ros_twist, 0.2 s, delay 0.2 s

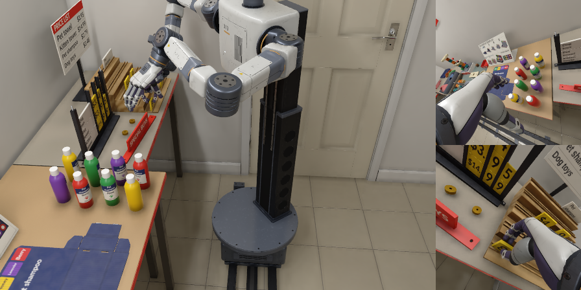R 311 -474 838, 0 1 -100, 80 -60 -1, 18, tips 15 30 125, 23 65 125, 6 63 125, -10 40 66, -22 39 60. L 503 12 1148, 0 0 -100, -100 0 0, 96, tips 15 12 123, 21 -106 124, 4 -106 125, -13 -107 122, -28 -104 102. Base. Camera 884 1160 1855, -40 -69 -61, -86 52 -2

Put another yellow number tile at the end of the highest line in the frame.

right_twist: {linear: {x: 0.001, y: 0.000, z: -0.002}, angular: {x: 0.00, y: 0.00, z: 0.00}}
right_gripper: {position: 0.005}
right_thumb: {thumb_x: 0.000, thumb_y: 0.014, thumb_z: 0.000}
right_index: {index_x: 0.000, index_y: -0.015, index_z: 0.000}
right_middle: {middle_x: 0.000, middle_y: -0.015, middle_z: 0.000}
right_ring: {ring_x: 0.000, ring_y: 0.000, ring_z: 0.000}
right_little: {little_x: 0.000, little_y: 0.000, little_z: 0.000}
left_twist: {linear: {x: 0.000, y: 0.000, z: 0.000}, angular: {x: 0.00, y: 0.00, z: 0.00}}
left_gripper: {position: 0.096}
left_thumb: {thumb_x: 0.000, thumb_y: 0.000, thumb_z: 0.000}
left_index: {index_x: 0.000, index_y: 0.000, index_z: 0.000}
left_middle: {middle_x: 0.000, middle_y: 0.000, middle_z: 0.000}
left_ring: {ring_x: 0.000, ring_y: 0.000, ring_z: 0.000}
left_little: {little_x: 0.000, little_y: 0.000, little_z: 0.000}
cmd_vel: {linear: {x: 0.000, y: 0.000}, angular: {z: 0.00}}
